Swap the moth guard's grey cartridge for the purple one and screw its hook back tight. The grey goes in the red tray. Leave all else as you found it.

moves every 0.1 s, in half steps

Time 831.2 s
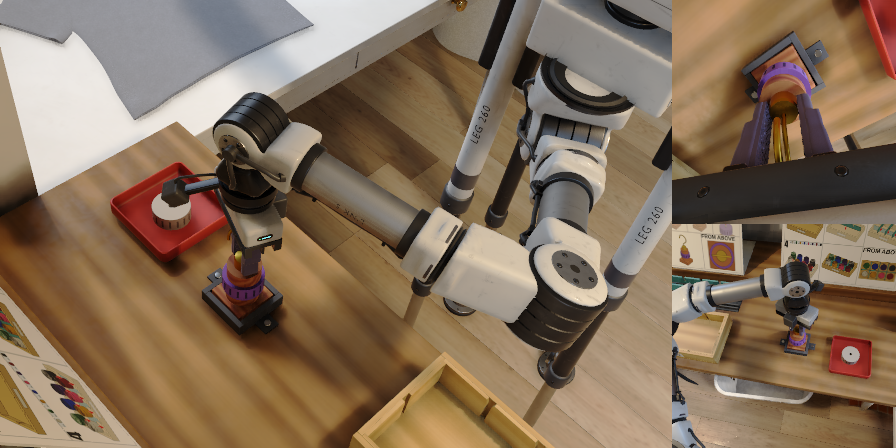C551 R496713404500600500459500591025e577670368

R500500500498566500500
R500500498500526500500
hold
hold
R500500500498500500533
hold
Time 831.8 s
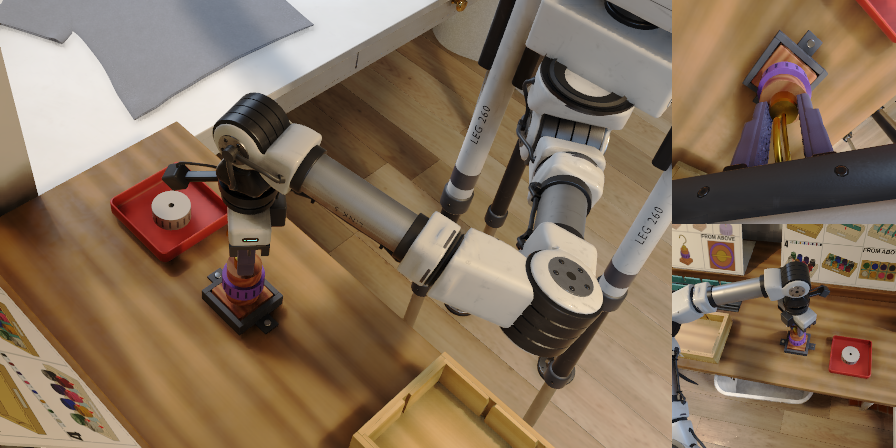C551 R496713404500600500488500599025e577672368

hold
hold
hold
hold
hold
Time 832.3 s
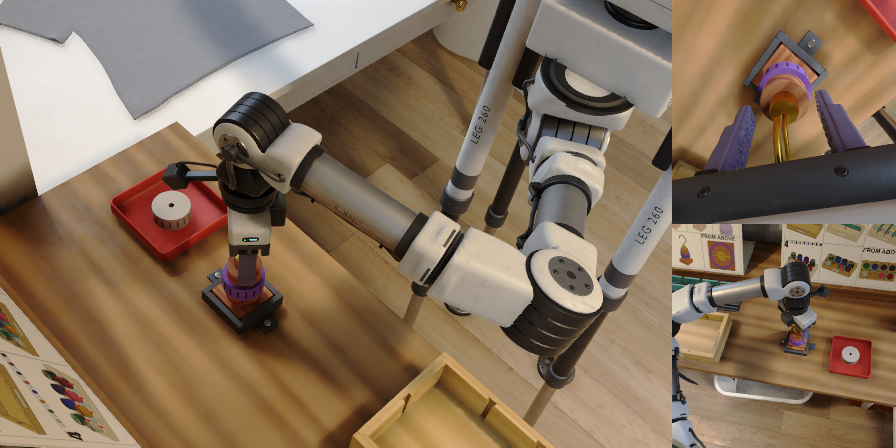C551 R496713404500600500488500599056e577672368

hold
R500500500500492500500
R500500500500454500500
R500500500500414500500
R500500500500392500500
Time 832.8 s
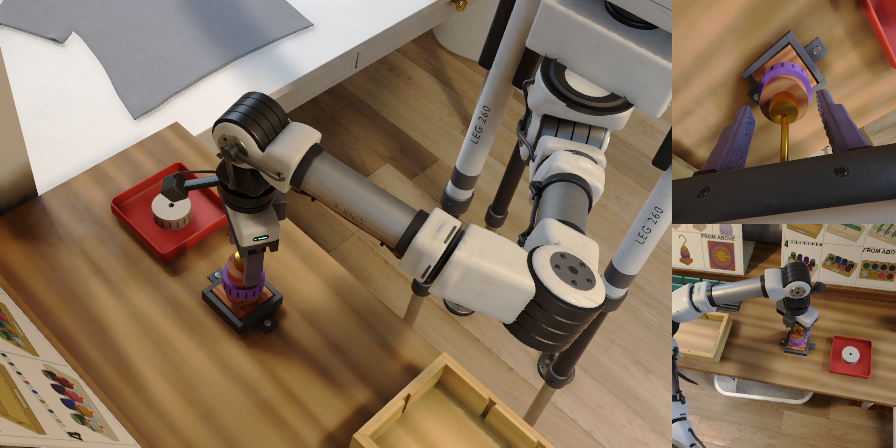C551 R496714404500600500467500594058e577670368

R500500500502386500500
R500500500502384500500
R500500500500384500500
R500500500500384500500
R500500500500384500500
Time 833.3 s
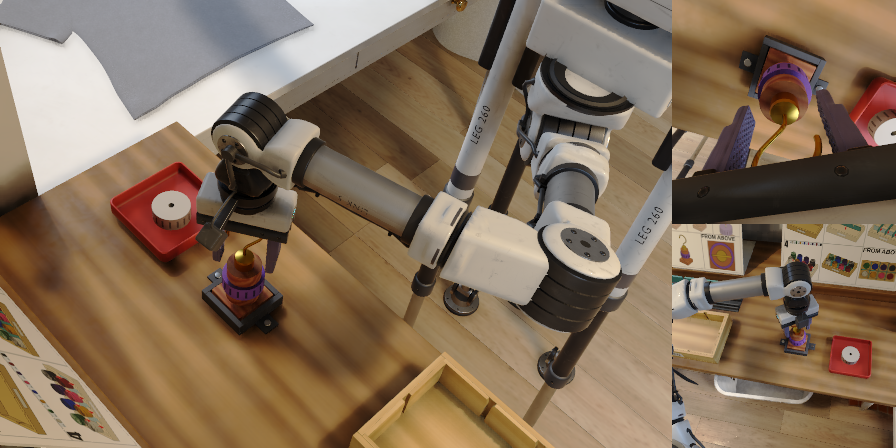C551 R496713404500600500400500509058e579662370

R500500500500386500500e503486504
R500500500500386502500e502494502
R500500500500384500500e504492502
R500500500500384500500e500500500
R500500500500386500500
